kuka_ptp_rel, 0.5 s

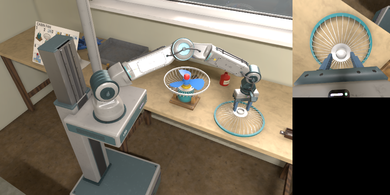R joints -43 70 -36 55 38 66 76, 660 322 844, -1 0 -100, -90 -43 1, 58. Torso joints 534. Base. Camera 583 -695 1753, -31 68 -66, 92 38 -5

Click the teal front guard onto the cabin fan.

PTP_REL {A1 0.05, A2 0.49, A3 0.24, A4 0.03, A5 0.09, A6 -0.57, A7 -0.03}
